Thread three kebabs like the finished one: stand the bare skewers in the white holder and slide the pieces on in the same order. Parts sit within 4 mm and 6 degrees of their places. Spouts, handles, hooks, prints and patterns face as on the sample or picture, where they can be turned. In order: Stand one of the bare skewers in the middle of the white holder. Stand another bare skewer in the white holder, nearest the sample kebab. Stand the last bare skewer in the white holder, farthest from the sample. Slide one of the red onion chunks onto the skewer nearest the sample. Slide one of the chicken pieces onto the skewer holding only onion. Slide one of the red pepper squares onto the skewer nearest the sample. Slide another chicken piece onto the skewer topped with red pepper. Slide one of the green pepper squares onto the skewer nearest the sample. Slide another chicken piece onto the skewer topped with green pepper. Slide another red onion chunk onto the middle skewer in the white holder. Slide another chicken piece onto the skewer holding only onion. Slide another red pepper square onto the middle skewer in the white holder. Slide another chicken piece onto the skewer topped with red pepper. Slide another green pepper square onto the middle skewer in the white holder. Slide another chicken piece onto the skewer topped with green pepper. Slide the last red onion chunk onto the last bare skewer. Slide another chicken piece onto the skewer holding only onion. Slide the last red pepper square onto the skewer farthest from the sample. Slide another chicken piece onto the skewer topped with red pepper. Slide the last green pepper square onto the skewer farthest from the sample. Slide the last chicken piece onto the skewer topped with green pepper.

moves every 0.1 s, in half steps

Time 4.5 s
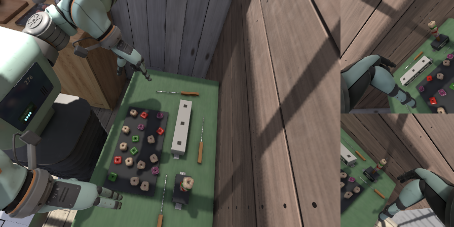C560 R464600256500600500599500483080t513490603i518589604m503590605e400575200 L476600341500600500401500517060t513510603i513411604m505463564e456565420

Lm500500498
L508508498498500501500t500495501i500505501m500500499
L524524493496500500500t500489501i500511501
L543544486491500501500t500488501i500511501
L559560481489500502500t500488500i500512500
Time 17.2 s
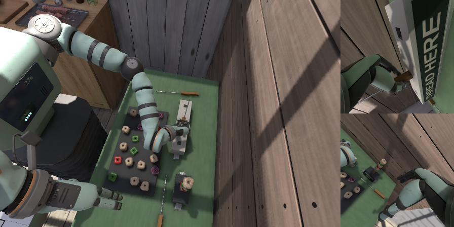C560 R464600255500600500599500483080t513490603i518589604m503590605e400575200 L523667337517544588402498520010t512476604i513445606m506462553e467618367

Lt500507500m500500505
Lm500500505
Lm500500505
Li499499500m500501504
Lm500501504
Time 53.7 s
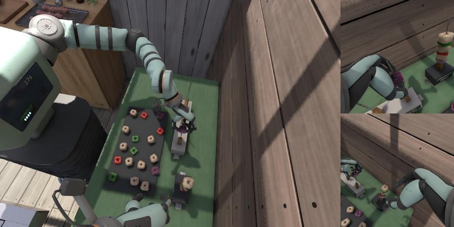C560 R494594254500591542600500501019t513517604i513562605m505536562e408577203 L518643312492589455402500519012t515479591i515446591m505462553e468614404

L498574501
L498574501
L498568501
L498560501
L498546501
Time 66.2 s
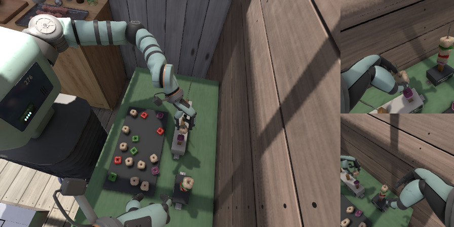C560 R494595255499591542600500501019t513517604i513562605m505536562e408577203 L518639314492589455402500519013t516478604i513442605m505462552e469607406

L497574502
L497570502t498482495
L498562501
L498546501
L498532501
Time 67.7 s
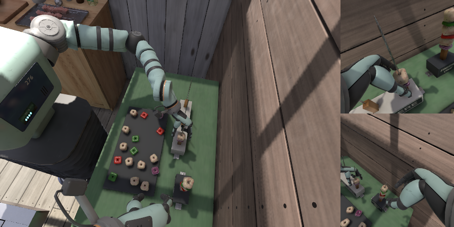C560 R495595254499591542600500501019t513517604i513562605m505536562e408577203 L518655314491589455402500519044t512499606i513421606m505462558e466617406

Lt501517496m500500504
Lm500501503
hold
hold
Lm500500501
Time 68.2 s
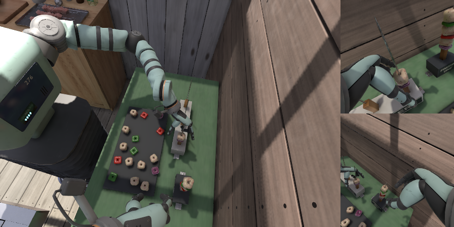C560 R494594254499591542600500501019t513517604i513562605m505536562e408577203 L518655314491589455402500519060t513510603i513411604m505463562e466617406

hold
Lt500497501i500504501
L496480512504500500500t500491499i500511497
L490458527511500498500t500487495i500516490
L466450537511506498500t500485488i500514487
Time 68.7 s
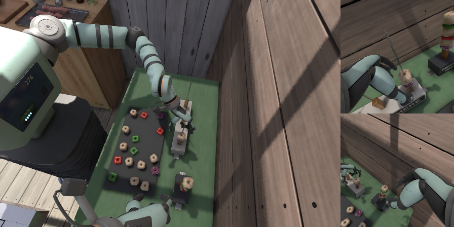C560 R494594254499591542600500501019t513517604i513562605m505536562e408577203 L517650318492591460402500519041t513499601i513427598m505463562e467614408

L435456539508516498500t500488488i500510490
L418476538503526501500t500494493i500503496
L411502535498532504500t499497496i500502499
L435538535495536503500t499501500
L471570536495536503500t500501500
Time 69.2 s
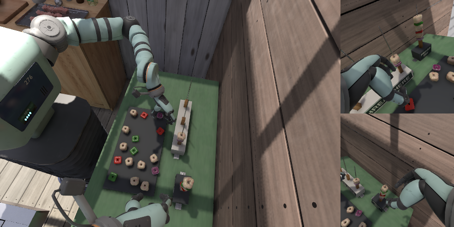C560 R494594255500591542600500501019t513517604i513562605m505536562e408577203 L498652327482591463410500545029t513490591i513433591m505463562e460612423

L499588538495534503500t500498500i500501500
L514594538495532503500
L515584533495526503500t500497499
L510564524497520502500
L504536514499512498500
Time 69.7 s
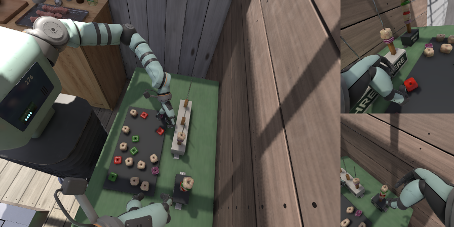C560 R495594255499591542600500501019t513517604i513562605m505536562e408577203 L500674336470589465424500565026t513487591i513434591m505463562e455623427

L501510506
hold
L498496501500500500500
hold
hold
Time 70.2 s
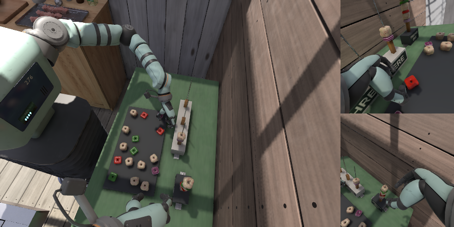C560 R494594255499591542600500501019t513517604i513562605m505536562e408577203 L501674336470589465424500565026t513487591i513434591m505463562e454624426

L488510488500496500500
L478524476500494500500
L477530477500494500500
L480532482500494500500t500498500i500503500
L487532489t501496500i501505500
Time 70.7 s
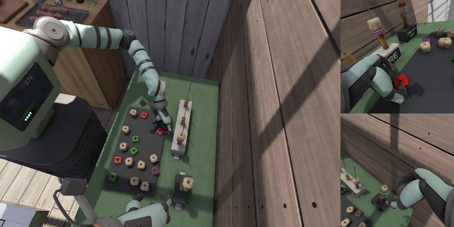C560 R494594255499591542600500501019t513517604i513562605m505536562e408577203 L496682331472589464421500562024t513486591i513435592m505463562e454628424

L494528494500498500500i501505500
L496514498t501497500i501505500
Li500505500
Lt500498500i500505500
L498498501t500498500i500505500
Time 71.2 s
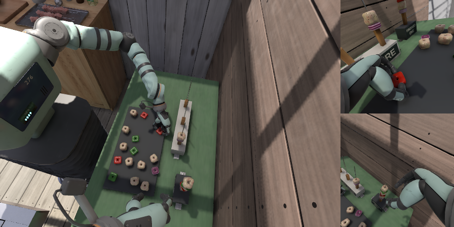C560 R494594255499591542600500501019t513517604i513562605m505536562e408577203 L496685330472589464421500561017t514483591i514443592m505463562e453631423

Lt500500499i500501499
Lt500497499i501503498m500500498
Lt500495499i501505498m500500497
Lt500495499
Lt500494498i501507498m500500497
Lt500496499i501505499
L498494501m500500497
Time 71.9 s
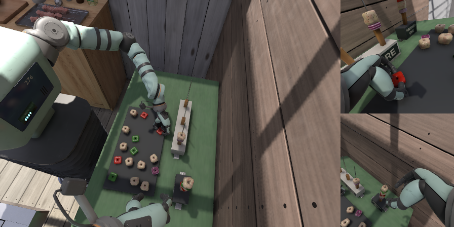C560 R494594255499591542600500501019t513517604i513562605m505536562e408577203 L496685330472589464421500561015t514480591i515443592m505463558e453631423

L498472501500496500500i501506498
L497446499500492500500m500500497
L501422495500488500500
L508406490500484500500t500496498m500500498
L511402484500484500500t500495497i500507497m500500498
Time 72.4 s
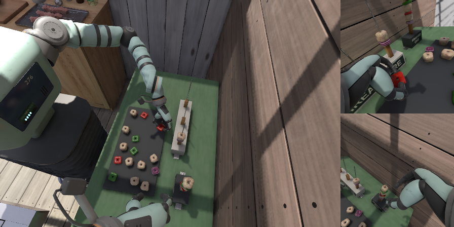C560 R494594255499591542600500501019t513517604i513562605m505536562e408577203 L497670329476589462416500554015t514481591i515443592m505463555e455624425

L515402479500484500500t501494497i501508497m500499498
L519402477500484500500t500493497i501509496
L519402477500484500500t501492497i502510496
L519402477500484500500t500495498i501506498e527442475
L517400478500484500500t500497498i501505499
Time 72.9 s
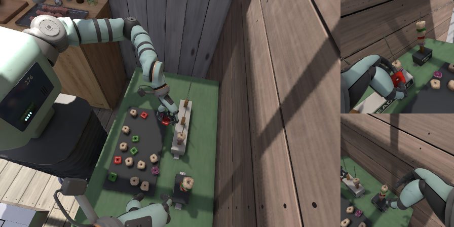C560 R494595255499591542600500501019t513517604i513562605m505536562e408577203 L503644323482589459408500540015t514480591i515444591m505462553e462610420

L517400478500482500500
L521406476500482500500
L535422469499482498500
L549442466499482498500
L550474470500484500500t500496498i501506498
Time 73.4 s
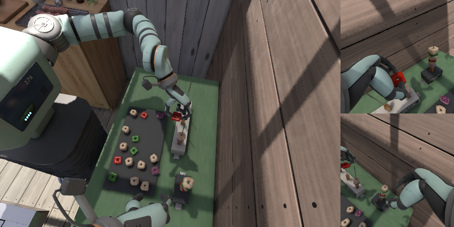C560 R494594255500591542600500501019t513517604i513562605m505536562e408577203 L512621315489589456403500524015t514480591i515443592m505462553e468596409

L540500478500488500500t500495497i501507497
L522504489t500494497i501508496
L506500499t500493497i501509496
Lt500496498i501505498
Lt500497498
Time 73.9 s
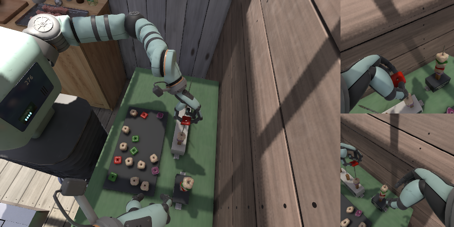C560 R494594255499591542600500501019t513517604i513562605m505536562e408577203 L519622312491589456402500519015t514480591i514444592m505462553e470596404

L497500502
L497504502t500496498
L497508502
L498514504
L498520504
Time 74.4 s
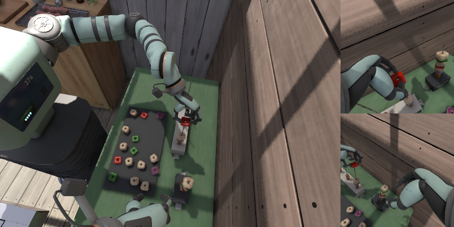C560 R494595254499591542600500501019t513517604i513562605m505536562e408577203 L518624312491589456402500519015t515480591i515443592m505462553e470598404

L497526502
L497532502
L498548501t499495497i500506498
L498566501t499493497i500507498
L500574500t500492497i501508498
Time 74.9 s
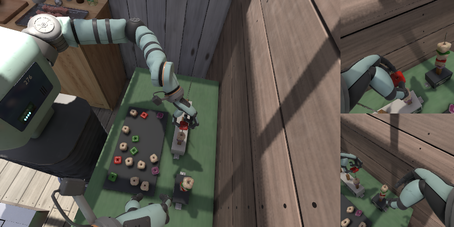C560 R494594254500591542600500501019t513517604i513562605m505536562e408577203 L518634312492589455402500519014t515480591i514444591m505462553e469604405

L498576501t499491496i501509497
L498570501t500490496i502510497
L497562499t499489495
L498548501
L497532502
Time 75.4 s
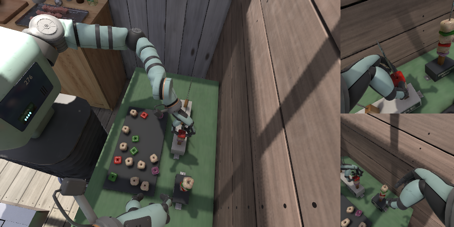C560 R494594255500591542600500501019t513517604i513562605m505536562e408577203 L518651312491589456402500519014t515480591i515445591m505462553e468614404

hold
hold
L498502501
L498496501
hold
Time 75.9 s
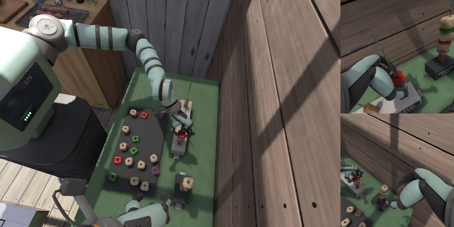C560 R494595254499591542600500501019t513517604i513562605m505536562e408577203 L518652312491589456402500519013t515479591i515444591m505462553e468614404

hold
L498498501
hold
hold
Lt501492496i501509497
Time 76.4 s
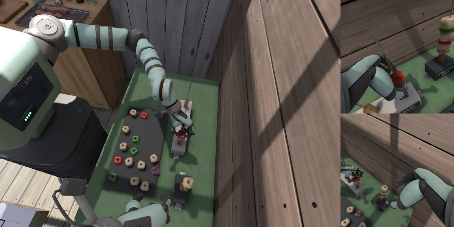C560 R494594254500591542600500501019t513517604i513562605m505536562e408577203 L518652312491589456402500519013t514479591i515444591m505462553e468614404

Lt500492498i500508499
Lt501497504i498500507m500501501
Lt499509512i497484514m500501504
Lt498521513i497473511m500501507
Lt497528507i500475504m500499506
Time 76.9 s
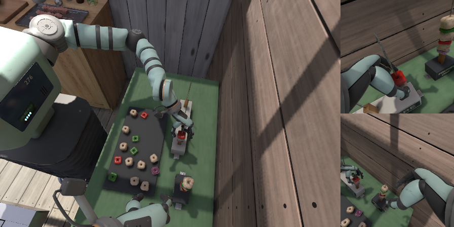C560 R494595254499591542600500501019t513517604i513562605m505536562e408577203 L518652312491589456402500519037t513493604i511423606m505463558e468614404

Lt499521501m500500505
Li501493499m500500502
Lt500505499i500495499m500500503
Lt500503499m500500503
hold
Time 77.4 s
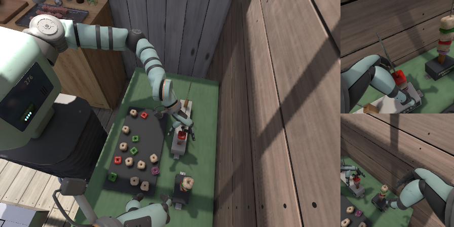C560 R494594255500591542600500501019t513517604i513562605m505536562e408577203 L518652312491589456402500519060t513510603i512411604m505463562e468614404

hold
L498494504t500499500i500501500
L493476516506500499500t500489502i500506502
L484456528510500497500t500484501i500511501m500500499
L461452535510500497500t500485501i500515501
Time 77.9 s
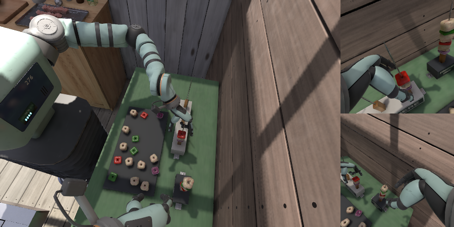C560 R495595254499591542600500501019t513517604i513562605m505536562e408577203 L516646316493591460402501519044t513498605i513420606m505463563e468611407

L435458539507502500500t500488500i500512500
L414476536503506501500t500494500i500511500
L404496530498506501500t500495500i500505500
L404518530497506502500i500504500e477504547
L407534532498506504500t500494500i500504500
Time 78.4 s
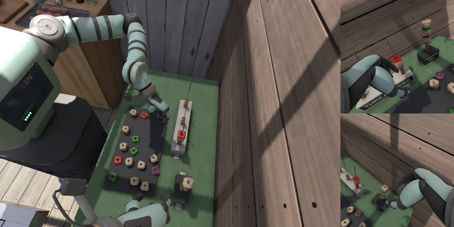C560 R494594255499591542600500501019t513517604i513562605m505536562e408577203 L492645324492591460403501523028t513489605i513432605m505463562e463607420

L413548534498506504500t500499500i500502500
L418556535497506502500t500497500i500505500
L420560534497506502500t500501500i500499500
L420560534497506502500
L423560535497506502500
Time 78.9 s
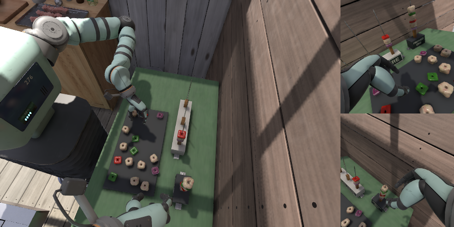C560 R494594255499591542600500501019t513517604i513562605m505536562e408577203 L470661333488590458404501528026t513487605i513434605m505463562e452617432

L426558533497506502500t500501500
L439546527497506502500
L456532520
L476516510
L490504503
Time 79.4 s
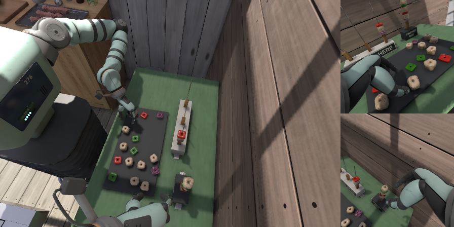C560 R494594255499591542600500501019t513517604i513562605m505536562e408577203 L458670338486589457405500531027t513488605i513433605m505463562e442625439

hold
hold
hold
hold
L494508487500506500500
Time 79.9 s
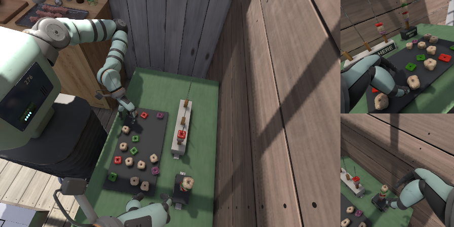C560 R494594255499591542600500501019t513517604i513562605m505536562e408577203 L458671338486589457405500531027t513488605i513433605m505463562e442625439

L492520475500510500500
L491526473500508500500e513524476
L491530477500506500500t500497500i500503500
L493528485t500495500i500505500
L494524494t500495500i500505500
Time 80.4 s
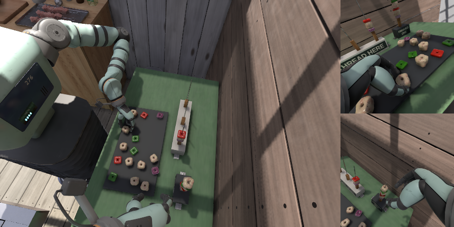C560 R495595255499591542600500501019t513517604i513562605m505536562e408577203 L457679332483589458407500537022t513485605i513437605m505463562e444632434

L495512499t500495500i500505500
Lt500495500i500506500
Lt500496500i500506500
L500498500t500499500i500502500
Lt500492498i501509498m500500499
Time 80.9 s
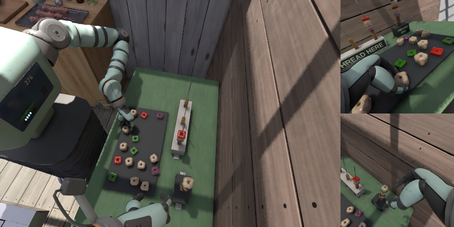C560 R494594255499591542600500501019t513517604i513562605m505536562e408577203 L457680332483589458407500537017t513482605i512441606m505463562e443633434

Lt501484495i502516495m500500497
Lt502479493i503520493
Lt502480494m500500497
L498492501t502480494i503520493m500500497
L498468501
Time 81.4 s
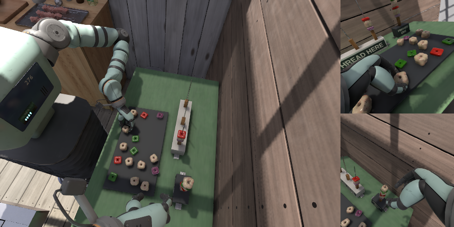C560 R494594255499591542600500501019t513517604i513562605m505536562e408577203 L457679332483589458407500537013t513479604i512443605m506463558e443633434

L502442496500498500500m500500497
L518422484500496500500
L537410473500494500500e553448468
L552412462500494500500m500500498e559444458
L560418457500494500500e553448452
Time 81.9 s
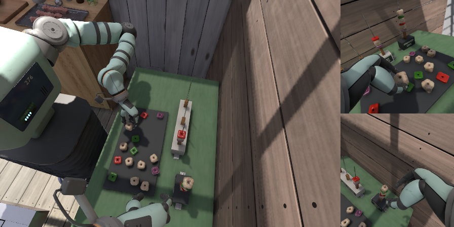C560 R494595255499591542600500501019t513517604i513562605m505536562e408577203 L466658325485589457405500532013t513479604i512443605m506463554e454622428

L564420459500494500500e545448454
L564418464499494498500m500499498e538446458
L568418473499494498500
L572418480499494498500
L574418488499492498500
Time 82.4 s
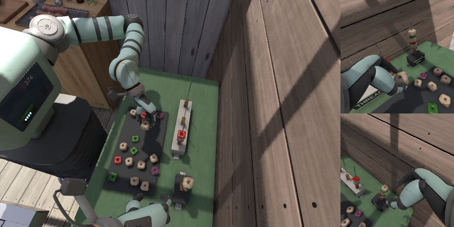C560 R494594255499591542600500501019t513517604i513562605m505536562e408577203 L486636317488589456404500527014t513479604i512443605m506462552e464607418

L575420497500492500500
L575420504500494500500
L577424507499494498500
L584438501499494498500
L587456490499494498500
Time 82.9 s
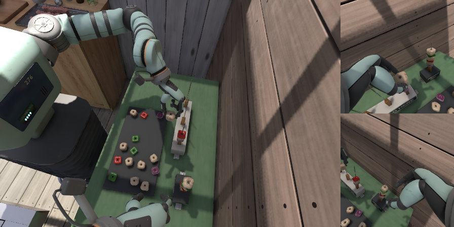C560 R494594255500591542600500501019t513517604i513562605m505536562e408577203 L509617317489589456402499522014t513479604i512443605m506462552e467595412

R498498501 L574482483499494498500
L553504480499494498500
L528506488
L506502499501498497500
L497500502
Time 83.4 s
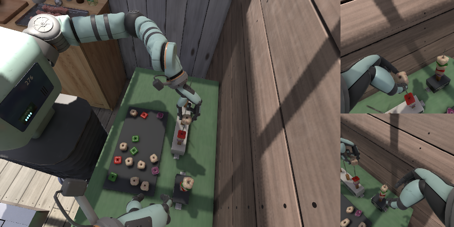C560 R494595254499591542600500501019t513517604i513562605m505536562e408577203 L519617313491589455402500519014t513479604i512443605m506462552e470596405

hold
hold
hold
hold
hold
hold
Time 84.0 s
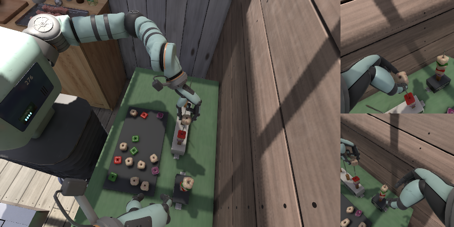C560 R494595254499591542600500501019t513517604i513562605m505536562e408577203 L519617313492589455402500518014t513479604i512443605m506462552e470596405

L497504502
L498512504
L498520504
L497526502
L497536502
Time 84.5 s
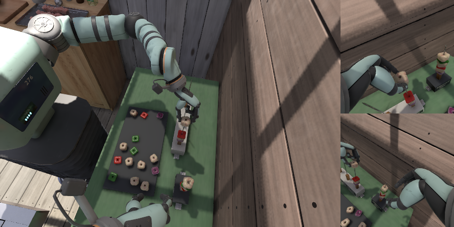C560 R494595254500591542600500501019t513517604i513562605m505536562e408577203 L518622314492589455402500518013t514479604i512443605m506462552e470598405

L498552501
L498566501t499480494
L498576501
L498578501
L498574501
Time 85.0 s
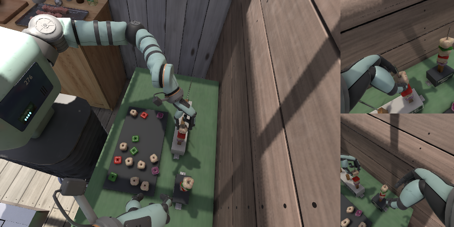C560 R494595255499591542600500501019t513517604i513562605m505536562e408577203 L518638314492589455402500518013t513479604i512443605m506462552e469608406

L498556501
L498534501
L498518501
L497512502
hold
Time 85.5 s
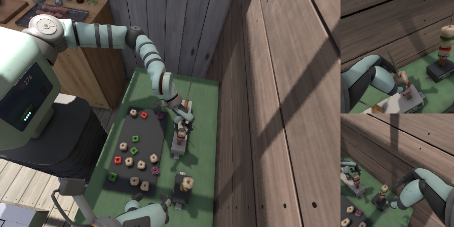C560 R494594254500591542600500501019t513517604i513562605m505536562e408577203 L518645314492589455402501518013t513479604i512444605m506462552e468612406

hold
Lt499483495i503516495
L498508501t499486497i502512498m500500501
Lt499500502i501498502m500501503
Lt499515502i499481502m500501505
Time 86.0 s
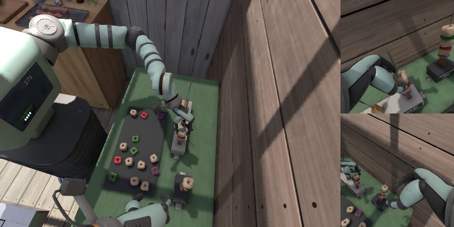C560 R494595255500591542600500501019t513517604i513562605m505536562e408577203 L518646314492589455402500518014t513479605i513442606m506462553e468613406

Lt499529500i499470499m500501508
Lt501526498i500474497m500501507
Lt501517498i501485497
Lt501509498
hold
